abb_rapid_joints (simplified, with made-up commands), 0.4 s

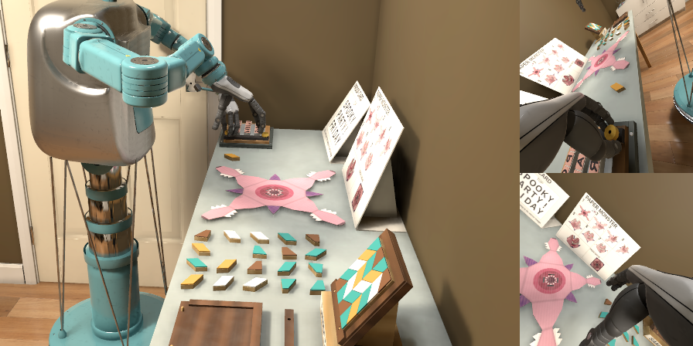R joints 88 54 -84 137 50 -88 82, 419 -182 257, 0 0 -100, 100 0 0, 96, tips 15 -12 123, 21 106 124, 4 106 125. L joints -16 78 -12 104 104 -36 -58, 339 394 53, -1 1 -100, -60 80 1, 27, tips 15 -24 125, 24 -67 125, 6 -66 126. Torso joints 362. Base. Camera 534 -1653 733, -3 92 -38, 100 5 3
T_ROB_R: MoveAbsJ [87.6,54.3,-84.3,136.8,50.3,-87.7,82.1], v10, fine, tool0;
T_ROB_R: g_MoveTo 96.0;
T_ROB_R: Set_thumb [15.0,-12.0,123.1];
T_ROB_R: Set_index [21.2,105.7,124.2];
T_ROB_R: Set_middle [4.1,106.3,125.3];
T_ROB_L: MoveAbsJ [-16.0,78.5,-11.6,104.1,104.3,-35.9,-58.5], v10, fine, tool0;
T_ROB_L: g_MoveTo 27.4;
T_ROB_L: Set_thumb [15.4,-24.4,124.5];
T_ROB_L: Set_index [24.1,-67.2,125.2];
T_ROB_L: Set_middle [6.5,-66.4,125.6];
Set_torso [362.1];
Set_base [0.0,0.0,0.0];

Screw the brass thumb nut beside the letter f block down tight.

T_ROB_R: MoveAbsJ [87.8,54.2,-84.2,136.8,50.5,-87.8,82.0], v10, fine, tool0;
T_ROB_R: Set_index [21.2,105.6,124.3];
T_ROB_L: MoveAbsJ [-24.6,88.5,-14.4,112.1,78.6,-14.4,-13.3], v100, fine, tool0;
T_ROB_L: g_MoveTo 4.9;
T_ROB_L: Set_thumb [15.1,-29.0,123.8];
T_ROB_L: Set_index [24.2,-59.3,125.2];
T_ROB_L: Set_middle [6.5,-63.3,125.1];
Set_torso [361.3];
Set_base [0.0,0.1,0.0];
